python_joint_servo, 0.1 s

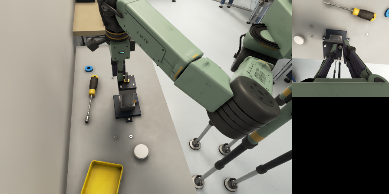R joints -66 106 74 104 70 101 -65, 678 90 164, 0 0 -100, 39 -92 0, 16. Torso joints 602. Base. Camera 575 513 584, 1 -63 -78, -99 -11 8
arm.servo_j([-1.158, 1.847, 1.286, 1.817, 1.224, 1.765, -1.137])
arm.gripper.move(0.016)
torso.move(0.602)
base.move(0.000, 0.000, 0.000)

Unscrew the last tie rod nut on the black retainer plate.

arm.servo_j([-1.154, 1.828, 1.273, 1.818, 1.240, 1.783, -0.745])
arm.gripper.move(0.007)
